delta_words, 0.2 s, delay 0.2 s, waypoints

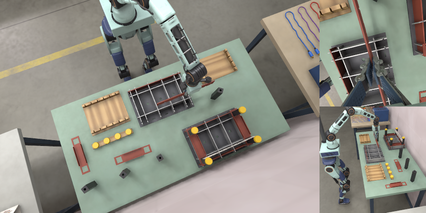R 168 1033 319, 1 100 1, 38 0 -92, 3. Base. Camera 2031, 2 98 22, 100 -2 0

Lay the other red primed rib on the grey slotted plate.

R left 77 down 24 near 72 tipaway 0 close 3 B500500500
